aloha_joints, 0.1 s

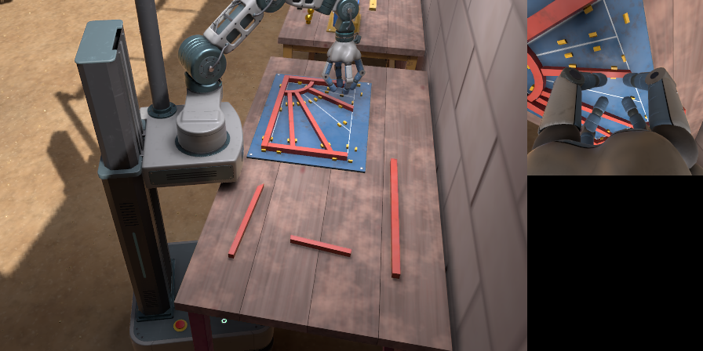R joints -85 62 45 71 23 64 89, 539 275 87, 3 -17 -99, 5 -98 17, 44, tips 0 -32 157, 31 0 157, 0 31 157, -31 0 157. Torso joints 583. Base. Camera 100 -1155 980, 9 74 -66, 99 -12 0
[-1.476, 1.090, 0.786, 1.237, 0.397, 1.121, 1.547, 0.27, 0.000, -0.032, 0.157, 0.031, 0.000, 0.157, 0.000, 0.031, 0.157, -0.031, 0.000, 0.157, 0.583, 0.000, 0.000, 0.000]

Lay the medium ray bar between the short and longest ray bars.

[-1.517, 1.185, 0.733, 1.338, 0.502, 1.067, 1.553, 0.27, 0.000, -0.032, 0.157, 0.031, 0.000, 0.157, 0.000, 0.031, 0.157, -0.031, 0.000, 0.157, 0.583, 0.000, 0.000, 0.000]
